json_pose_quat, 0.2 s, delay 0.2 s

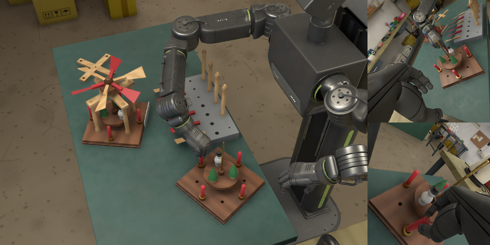R 439 69 93, -3 2 -100, -60 80 3, 3, tips 13 27 104, 14 47 105, 6 38 53, -8 36 47, -18 35 43. L 295 372 264, 0 0 -100, -71 70 -1, 36, tips 12 -15 104, 18 -63 105, 3 -64 105, -10 -64 102, -23 -66 92. Base. Camera 764 866 1233, -21 -62 -75, -94 33 -1
{"right": {"position": [0.439, 0.069, 0.093], "rotation": [0.011, 0.316, -0.949, -0.013], "gripper": 0.003, "thumb": [0.013, 0.027, 0.104], "index": [0.014, 0.047, 0.105], "middle": [0.006, 0.038, 0.053], "ring": [-0.008, 0.036, 0.047], "little": [-0.018, 0.035, 0.043]}, "left": {"position": [0.295, 0.372, 0.264], "rotation": [0.001, -0.384, 0.923, -0.003], "gripper": 0.036, "thumb": [0.012, -0.015, 0.104], "index": [0.018, -0.063, 0.105], "middle": [0.003, -0.064, 0.105], "ring": [-0.010, -0.064, 0.102], "little": [-0.023, -0.066, 0.092]}, "base": [0.000, 0.000, 0.000]}

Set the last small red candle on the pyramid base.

{"right": {"position": [0.439, 0.068, 0.089], "rotation": [0.011, 0.315, -0.949, -0.014], "gripper": 0.000, "thumb": [0.015, 0.036, 0.102], "index": [0.015, 0.039, 0.103], "middle": [0.006, 0.037, 0.053]}, "left": {"position": [0.294, 0.372, 0.264], "ring": [-0.010, -0.065, 0.102]}}
